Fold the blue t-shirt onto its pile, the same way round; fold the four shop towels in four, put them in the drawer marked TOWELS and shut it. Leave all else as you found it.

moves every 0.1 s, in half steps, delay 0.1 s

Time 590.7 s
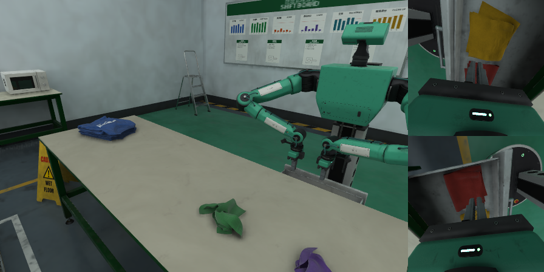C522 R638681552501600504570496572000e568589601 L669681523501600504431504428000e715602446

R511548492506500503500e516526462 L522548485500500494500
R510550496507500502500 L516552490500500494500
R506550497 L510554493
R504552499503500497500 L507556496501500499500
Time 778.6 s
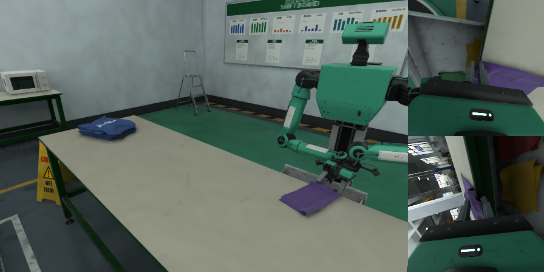C522 R644665496424531443525595519028e640654608 L663667478485599498428488432010e752597437

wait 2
R500498503
hold
R500498503500500500496
R500500503
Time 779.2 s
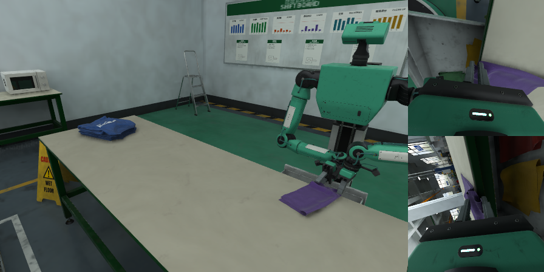C522 R643665495424531443525595518027e640654608 L663667478485599498428488432010e752597437

R500502503500500500497
hold
R500502500500500500496
hold
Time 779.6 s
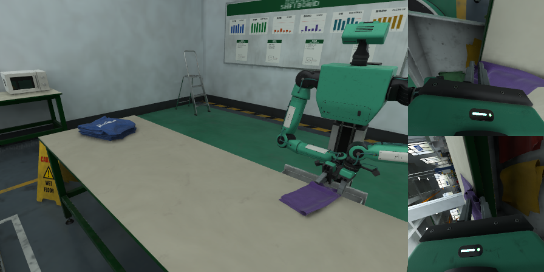C522 R643666496424531444525595519017e640654608 L663667478485599498428488432010e752597437

R501500501500500500494
R500502503
R500502503500500500497
R500502503
